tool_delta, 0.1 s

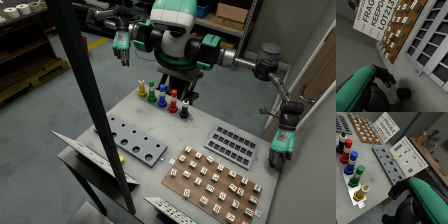R -190 576 861, 0 100 0, -1 0 -100, 42, tips 15 18 125, 23 75 126, 6 75 125, -10 41 66, -21 40 59. L 479 725 399, 31 92 -26, 65 0 76, 41, tips 15 -19 124, 24 -75 126, 6 -75 126, -10 -40 66, -21 -39 60. Base. Camera 1639, 2 75 67, 100 -3 0

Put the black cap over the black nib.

R500500500500500500499t500500500m500500500r500500500l500500500 L501500501500500500501t500500500i500501500m500500499r500500500l500500500 B500500500
